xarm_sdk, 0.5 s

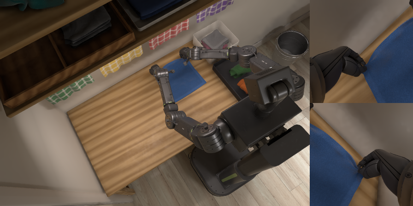R 674 -50 851, 7 1 -100, 99 7 7, 0, tips 11 39 102, 19 48 106, 3 47 106, -11 40 102, -23 41 92. L 672 154 851, 7 0 -100, -100 6 -7, 2, tips 15 -35 103, 18 -50 105, 4 -48 105, -11 -44 102, -23 -45 92. Base. Camera -57 449 2288, 36 -11 -93, -51 -85 -10
right.set_servo_cartesian([674.5, -50.1, 850.9, 175.9, 0.0, 94.3])
right.set_gripper_position(0)
right.move_thumb(11.4, 39.4, 101.8)
right.move_index(18.6, 47.6, 106.0)
right.move_middle(2.5, 47.4, 106.0)
right.move_ring(-10.7, 39.8, 102.2)
right.move_little(-23.0, 40.7, 92.0)
left.set_servo_cartesian([671.9, 154.2, 851.1, -175.8, 0.0, -93.7])
left.set_gripper_position(18)
left.move_thumb(14.8, -34.7, 102.8)
left.move_index(17.6, -49.6, 105.5)
left.move_middle(3.8, -48.5, 105.0)
left.move_ring(-10.7, -43.6, 102.5)
left.move_little(-22.9, -45.3, 92.0)
base.move(0.0, 0.0, 0.0)

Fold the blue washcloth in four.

right.set_servo_cartesian([639.9, -51.9, 885.9, 175.9, 0.0, 95.1])
right.move_thumb(16.7, 62.8, 87.5)
right.move_index(16.7, 27.9, 96.7)
right.move_middle(4.0, 36.0, 100.3)
right.move_ring(-10.7, 39.7, 102.2)
right.move_little(-23.0, 40.6, 92.0)
left.set_servo_cartesian([636.0, 152.9, 885.0, -175.9, 0.0, -93.0])
left.set_gripper_position(0)
left.move_thumb(13.7, -44.1, 98.7)
left.move_index(17.0, -41.8, 102.8)
left.move_middle(3.1, -46.2, 103.6)
left.move_ring(-10.8, -44.0, 102.5)
left.move_little(-22.8, -45.2, 92.0)
